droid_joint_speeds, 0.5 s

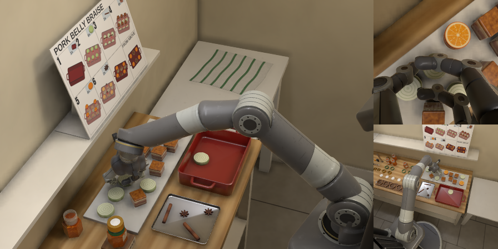R joints -19 44 6 77 -47 56 141, 764 199 51, 37 -20 -91, -40 -91 4, 68, tips 0 -45 176, 30 -21 141, 0 46 179, -30 -21 141. Torso joints 676. Base. Camera -219 1076 1376, 48 -59 -65, -78 -62 -1

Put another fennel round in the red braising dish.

[0.00, 0.03, -0.01, 0.00, 0.00, -0.04, 0.03, 0.56, 0.000, 0.000, 0.000, 0.000, 0.000, 0.000, 0.000, -0.008, -0.001, 0.000, 0.000, 0.000, 0.000, 0.000, 0.000, 0.000]
